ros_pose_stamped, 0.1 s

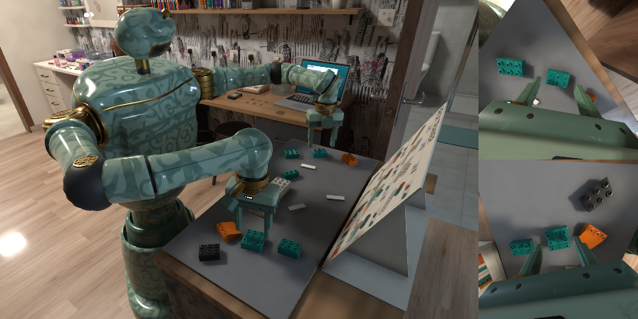R 573 -114 62, 0 -1 -100, -97 -26 1, 58. L 545 360 62, -1 0 -100, 81 59 -1, 66. Base. Camera 856 -522 544, -52 68 -51, 81 59 -5
right_pose: {position: {x: 0.5730, y: -0.1143, z: 0.0621}, orientation: {x: 0.794, y: -0.608, z: 0.002, w: 0.005}}
right_gripper: {position: 0.0578}
left_pose: {position: {x: 0.5448, y: 0.3602, z: 0.0616}, orientation: {x: -0.451, y: -0.892, z: 0.001, w: 0.004}}
left_gripper: {position: 0.0655}
base: {forward: 0.0000, left: 0.0000, turn_left: 0.000}

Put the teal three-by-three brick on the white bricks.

right_pose: {position: {x: 0.5734, y: -0.1156, z: 0.0603}, orientation: {x: 0.794, y: -0.608, z: 0.002, w: 0.005}}
left_pose: {position: {x: 0.5449, y: 0.3602, z: 0.0614}, orientation: {x: -0.451, y: -0.892, z: 0.001, w: 0.004}}
base: {forward: 0.0002, left: -0.0002, turn_left: 0.000}
